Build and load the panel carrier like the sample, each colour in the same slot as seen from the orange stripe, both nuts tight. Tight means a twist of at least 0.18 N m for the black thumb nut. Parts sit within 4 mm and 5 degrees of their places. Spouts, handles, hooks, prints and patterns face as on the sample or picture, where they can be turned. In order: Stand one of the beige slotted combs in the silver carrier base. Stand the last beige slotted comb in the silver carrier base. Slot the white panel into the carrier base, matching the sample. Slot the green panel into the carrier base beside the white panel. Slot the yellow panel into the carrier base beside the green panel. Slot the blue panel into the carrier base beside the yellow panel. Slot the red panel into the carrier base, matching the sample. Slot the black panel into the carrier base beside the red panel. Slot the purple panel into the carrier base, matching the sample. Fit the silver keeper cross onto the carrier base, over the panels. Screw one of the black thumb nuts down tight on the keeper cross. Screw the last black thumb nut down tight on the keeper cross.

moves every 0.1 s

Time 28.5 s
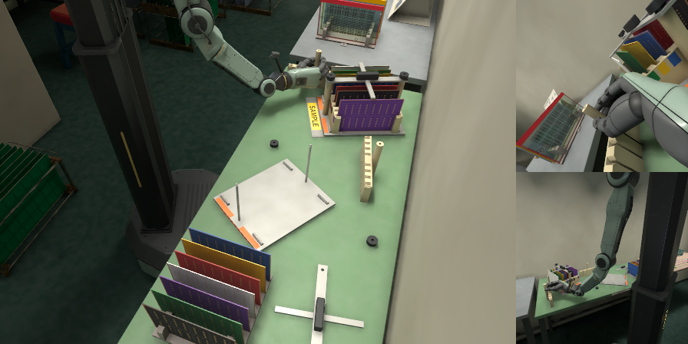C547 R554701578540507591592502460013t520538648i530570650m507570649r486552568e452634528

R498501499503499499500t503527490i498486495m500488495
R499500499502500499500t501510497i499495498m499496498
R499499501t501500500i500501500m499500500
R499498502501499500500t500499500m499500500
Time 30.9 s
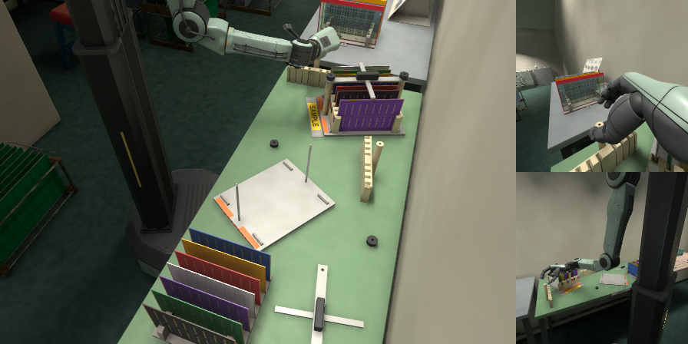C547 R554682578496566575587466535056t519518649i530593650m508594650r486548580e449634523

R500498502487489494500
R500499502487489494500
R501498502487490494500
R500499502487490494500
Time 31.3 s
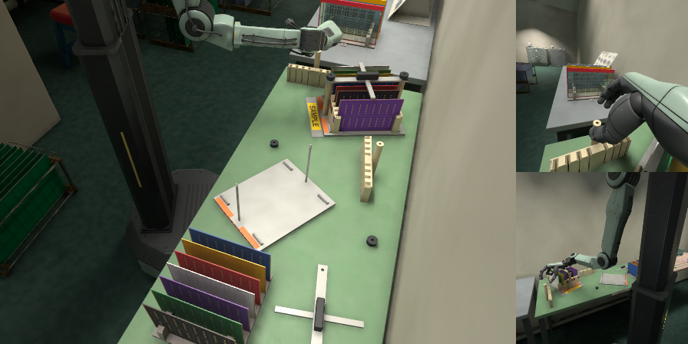C547 R554682578492580559577467555056t519518649i530593650m508594650r486548580e453633524

R500499502487489494500
R500499502487489494500
R500499502487489494500
R499500502486489494500
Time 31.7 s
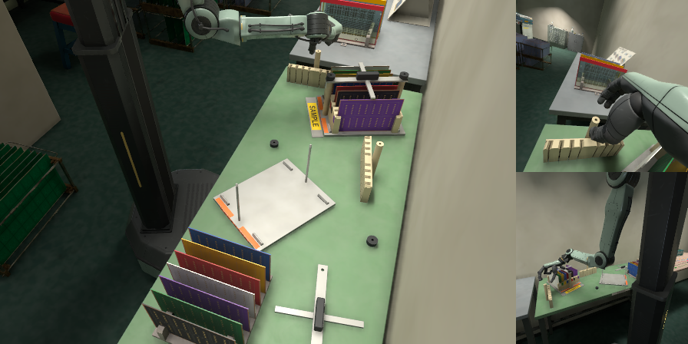C547 R554683578492591540563474573056t519518649i530593650m508594650r486548580e457633525

R500500502487489494500
R500500502487489494500
R499501502487490495500
R499501503487490495500
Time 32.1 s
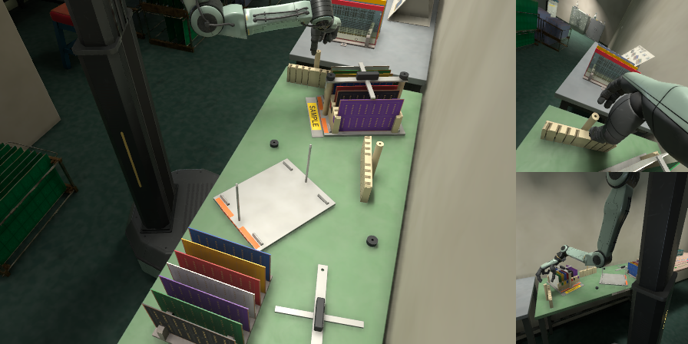C547 R553684578496598519548485587056t519518649i530593650m508594650r486548580e460632527

R499500503488490494500
R499500502490491495500
R499500501492494497500
R499500501495496498500
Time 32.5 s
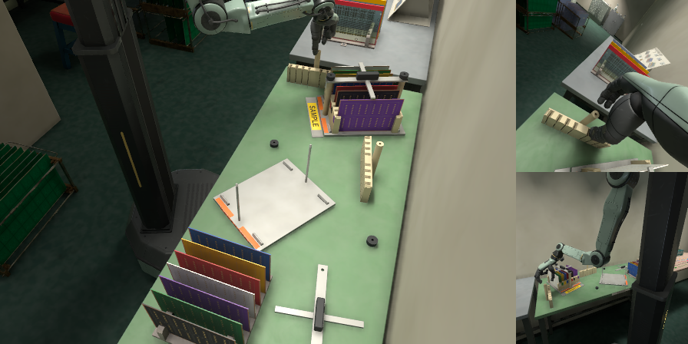C547 R553684578501600504537496593056t519518649i530593650m508594650r486548580e462631529

hold
hold
R501508502
R501518504
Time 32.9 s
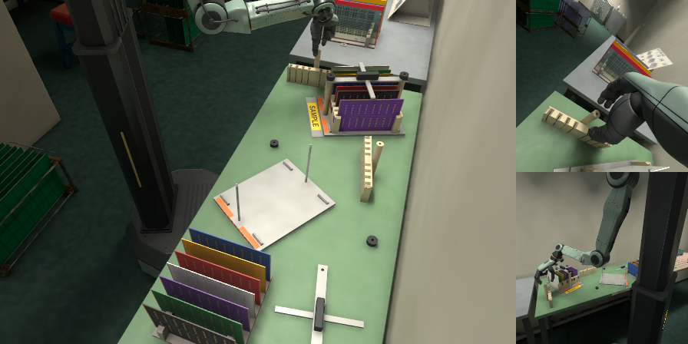C547 R553686579501600504536496593056t519518649i530593650m508594650r486548580e462631529

R501531503
R501540501
R500540500
R499536499t500503500i500498500m500498500
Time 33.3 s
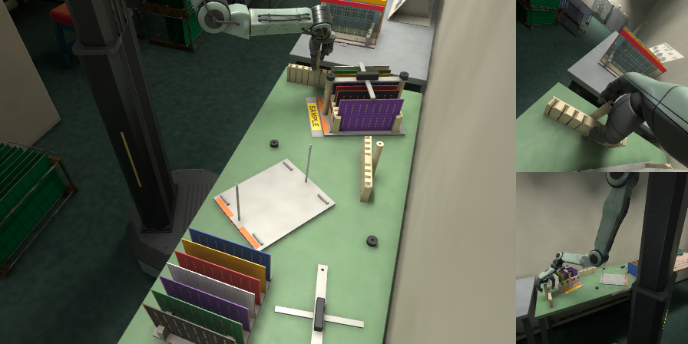C547 R554703579501600504536496593056t519518649i530593650m508594650r486548580e464630530

R499526499t500506500i500495500m500495500
R499516500t500501500i500499500m500499500
R500507500t501510499i500495499m500496499r500500499
R500502500t500501500i500498500m500499500r501500500
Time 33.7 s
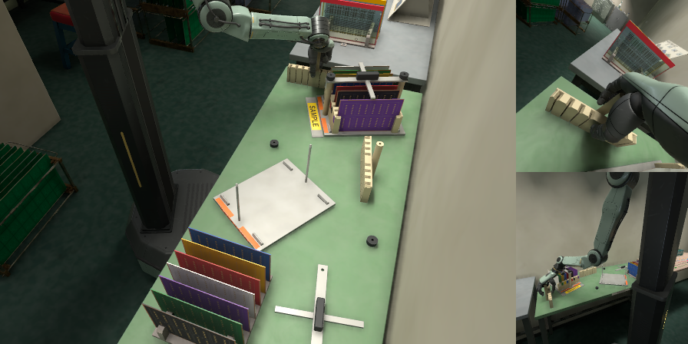C547 R554709579501600504536496593044t520526648i530588650m508589649r486548579e466630530

Rt500504500i500497500m500498500
R500500500t501513498i500492499m500493499r500501497
Rt502526494i499486497m499487497r500500496
Rt503536487i498481495m499482494
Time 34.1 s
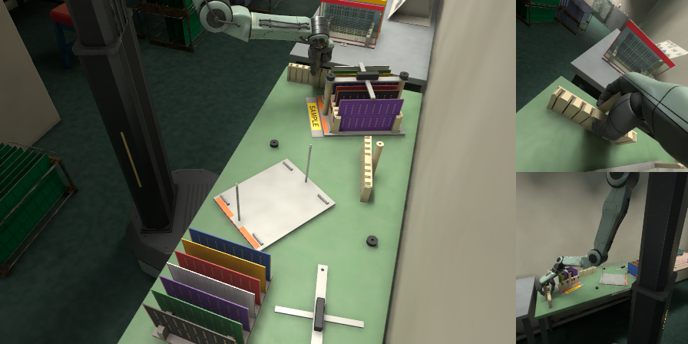C547 R554709579501600504536496593031t520533647i530583649m508583649r487548576e466630530

Ri498482495r500500497
Rt503534487i498479494m500482494r500500497
Rr500500497
Rr500501497
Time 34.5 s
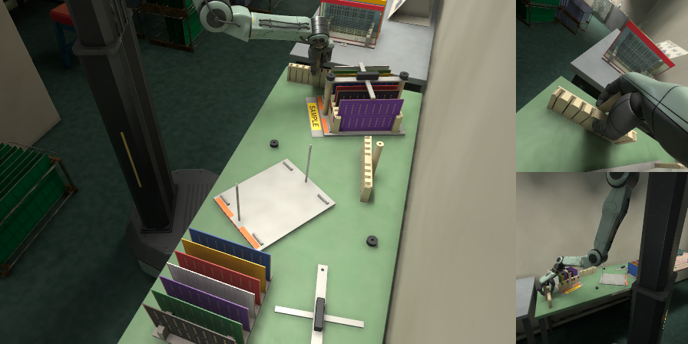C547 R554709579501600504536496593029t520534647i532582649m508582649r487548573e466630530

Rr500501497
hold
R500499500r500501497
R500497500
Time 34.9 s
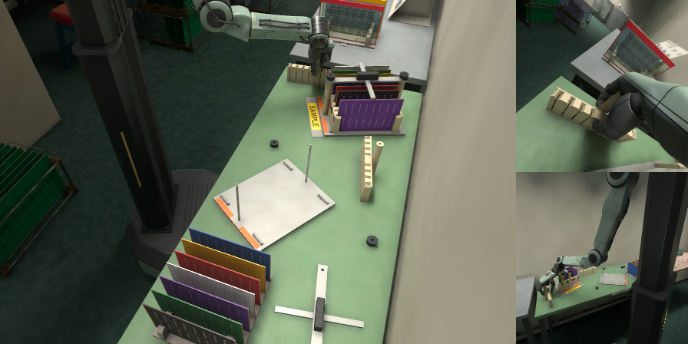C547 R554709579501600504536496593028t519534647i532582649m508581649r487550569e466630530

R500495500
R500493500t505534486m500485494r499502499
R500494500
R500495500
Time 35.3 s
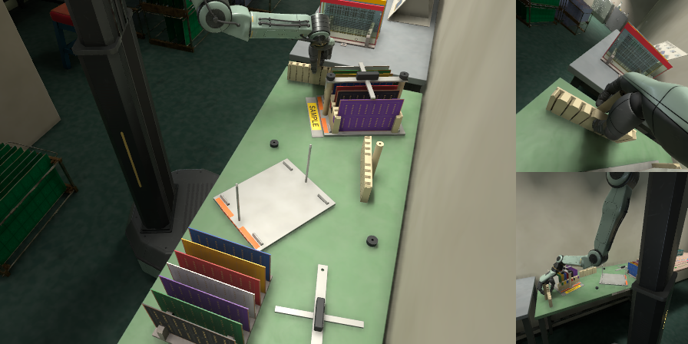C547 R554707579501600504536496593028t520535647i532582649m508581649r486552567e465630530

hold
hold
hold
R500490500
R500479499
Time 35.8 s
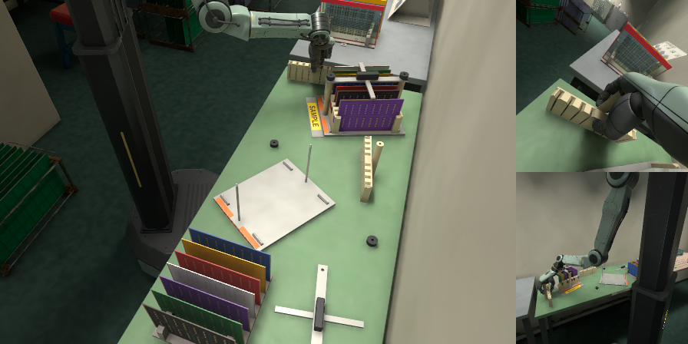C547 R554705579501600504536496593028t520535647i532583650m508581649r486552567e465630530

R500467498i496478493
R499457496
R499450492
R498448487
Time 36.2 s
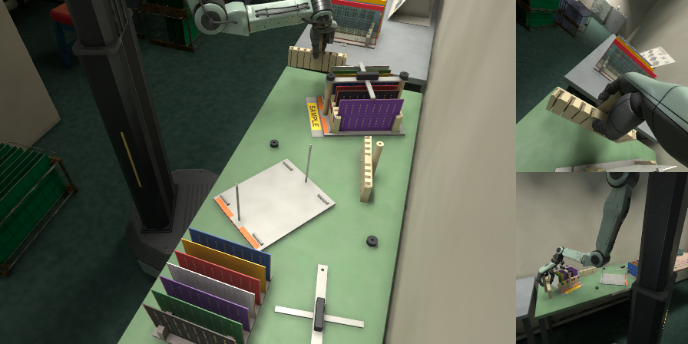C547 R553687577502600504536496593028t520535647i532582649m508581649r486552567e462631529

R497450479
R496453472
R495459466500501501500
R494465460500503501500
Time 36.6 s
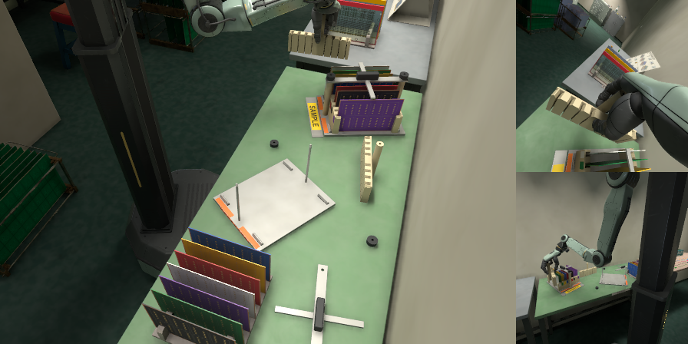C547 R552667565502600504536495593028t520535647i532582649m508581649r486552567e461632526

R493472454499507501500
R492479450499511501500
R492486448500511501500
R492491447500510501500
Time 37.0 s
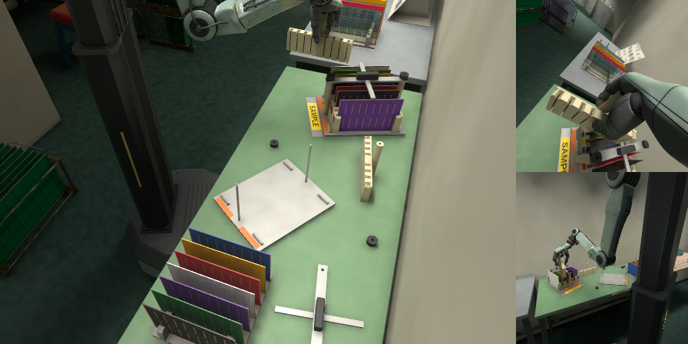C547 R548657544502600504549495587028t520535647i532582649m508581649r486552567e457633521

R492495446499509500500
R492498446499508500500
R492499446499507501500
R491499445499507501500
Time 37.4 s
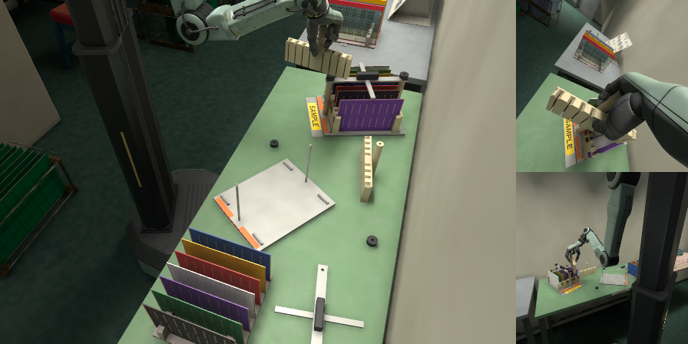C547 R545656520503600504559495580028t520535647i532582649m508581649r486552567e454633516

R491500445499507501500
R492500445499507500500
R492499446499507500500
R492499446499508501500
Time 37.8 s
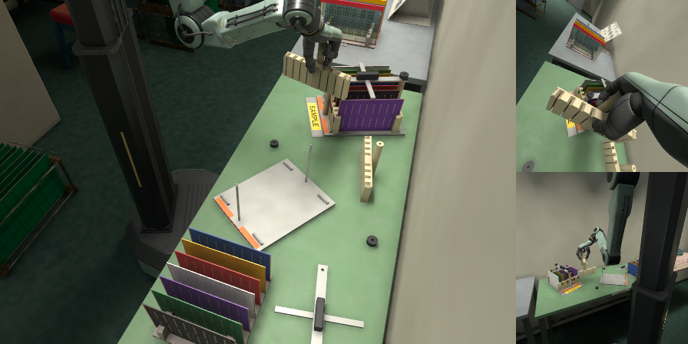C547 R541656496503600504568495573028t520535647i532582649m508581649r486552567e455632510

R492499445499508501500
R492499445499507500500
R492499445499507500500
R492499445499507500500
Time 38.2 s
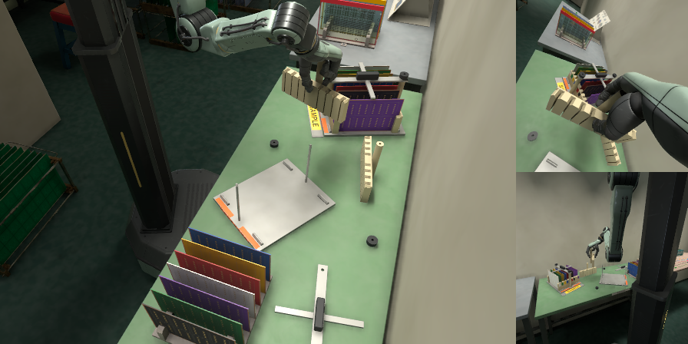C547 R538656472503600503576495565028t520535647i532582649m508581649r486552567e457630501

R492499446499507500500
R492500448499507501500
R492507453499507501500t506534487i495477493
R494515461499506500500
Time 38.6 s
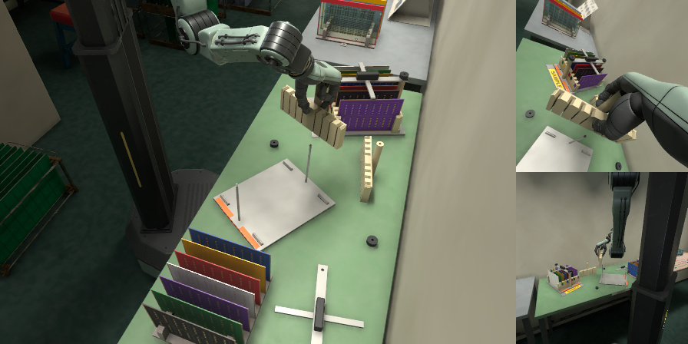C547 R534657449503600503582496557028t520534647i532583650m507581649r486552567e459626491

R496519477
R498517492
R500510499
hold
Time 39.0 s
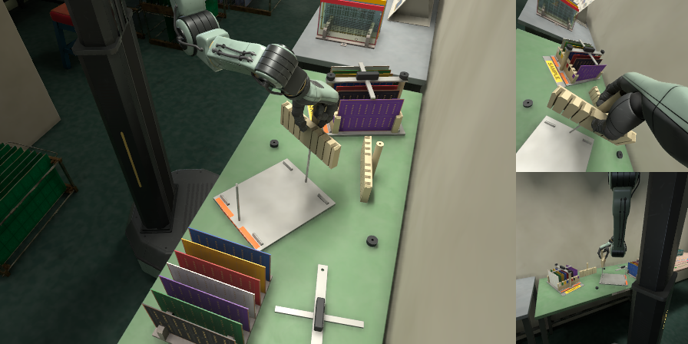C547 R533665443503600503584496555028t522534648i530583650m507580648r486552567e459626488

hold
Rt503534487m501486495
hold
R499501500
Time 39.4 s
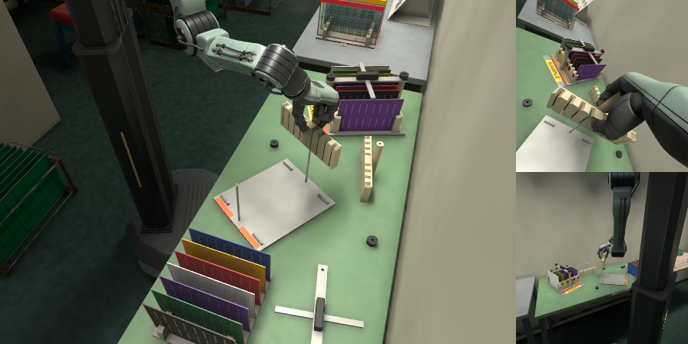C547 R533664443503600502584496555028t522534648i530583650m508580649r486552567e459626489

R497503499
R497504499
R498504499
R498504499
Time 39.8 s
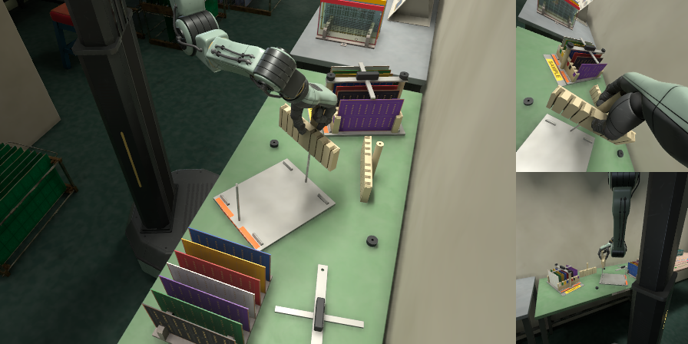C547 R532666442503600502584496555028t522534648i530583650m508580649r486552567e458626489

R499504499t502534487m500487495
R499504500
R500504500
R500502500
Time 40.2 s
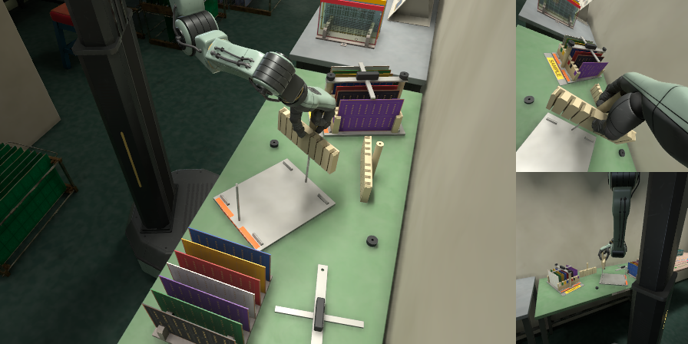C547 R532669442503600502584496554028t520534648i530583650m507580649r486552567e458626489

hold
hold
R500500500
R500506501499501500500
R500514501
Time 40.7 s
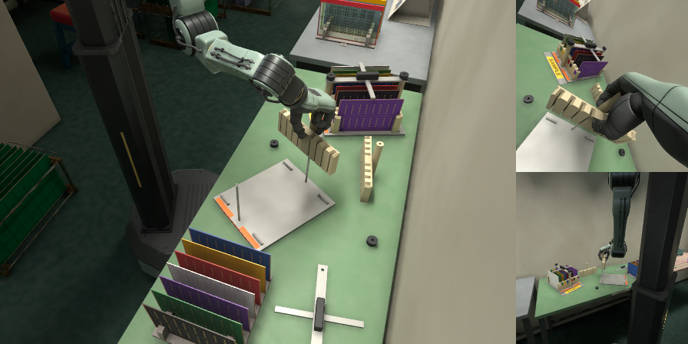C547 R532670442503600502584496554028t520534648i530583650m507580649r486552567e458626489

R499524501
R499532500
R500537500
R500539500
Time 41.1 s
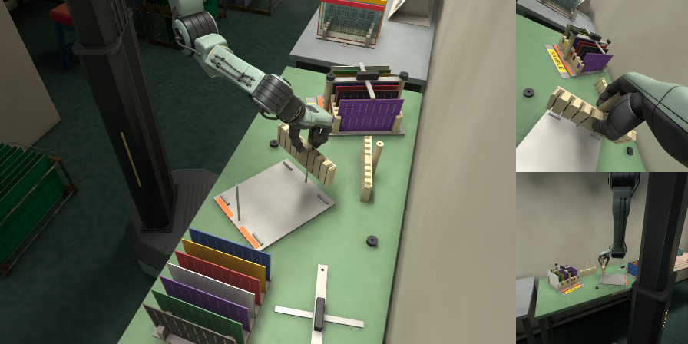C547 R532684442503600502584496554028t520534648i530583650m507580649r486552567e457627490

R499539500
R499537500499501499500
R500530500
R500521500
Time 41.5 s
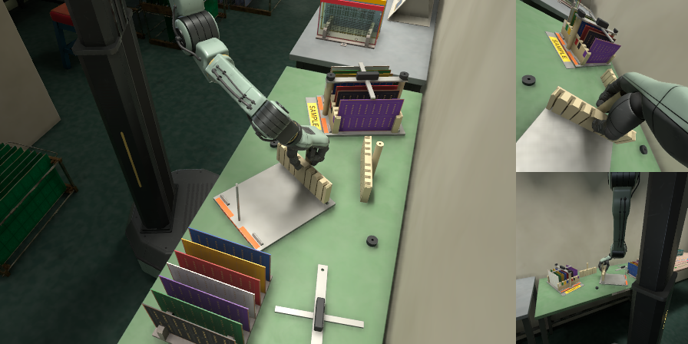C547 R532701442504600502585496553028t520534648i530583650m507580649r486552567e458626489

R500514500
R500510500
R500505500
hold
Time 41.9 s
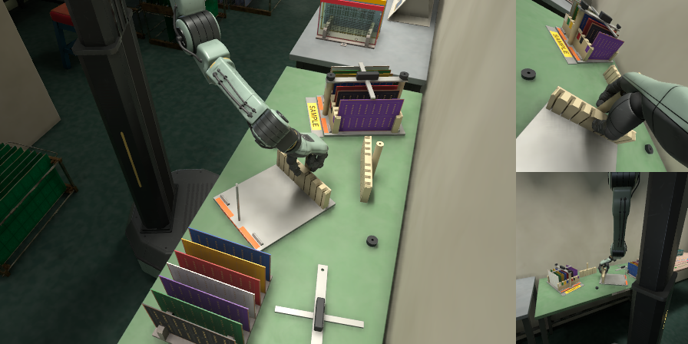C547 R532706442504600501585496553028t520534648i530583650m507580649r486552567e459625488

Rt502534487
hold
Rt501526491i498482495m500490496
Rt501509498i499494499m500496499
R500499500t501500500i500501500m500501500
R500498500t500499500
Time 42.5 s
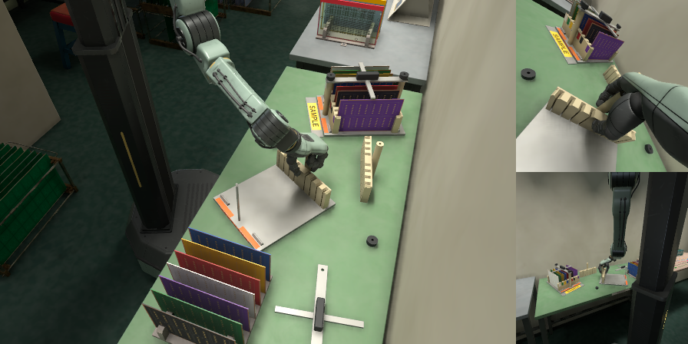C547 R532706442504600501585496553031t520532648i531584650m507581649r486552567e459626488

R500496500i499501500
R500489501t500500499m500501500
R499481501t500498500i500502500m500503500
R499469500t500492500i500506500m500508500r500498503
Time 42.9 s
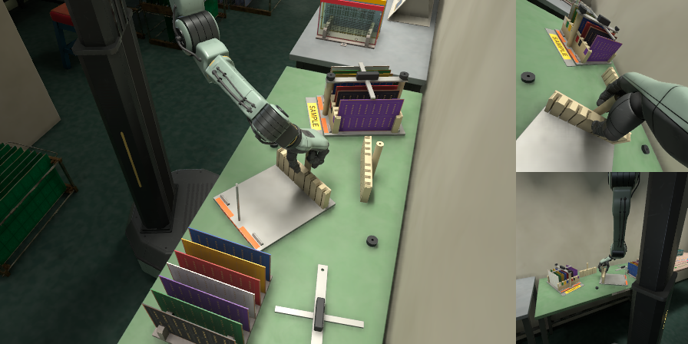C547 R532701442504600501585496553034t520531648i530586650m507583649r486552567e458626490

R500457500t500489501i500510500m501511500r501497507
R500451500t500490501r501497508
R502449501i500503500m501504501r500499507
R510455502501502501500i500499500r500500505
